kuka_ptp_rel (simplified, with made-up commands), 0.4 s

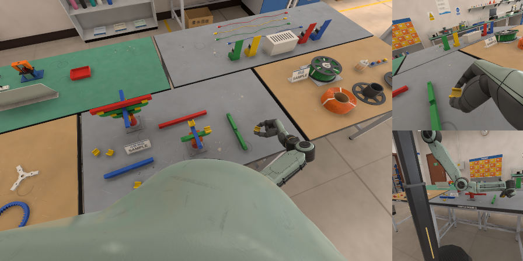R joints 46 22 68 56 -77 -20, 614 -239 78, 20 71 -68, 96 -28 0, 14, tips 20 32 149, 21 76 150, 8 54 76, -13 51 67. Torso joints 726. Base. Head 10 60. Camera 96 10 870, 49 9 -87, 17 -98 0

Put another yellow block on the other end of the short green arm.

PTP_REL {A1 -3.81, A2 -6.06, A3 17.48, A4 -0.42, A5 -10.75, A6 6.29}
GRIP(0.0)
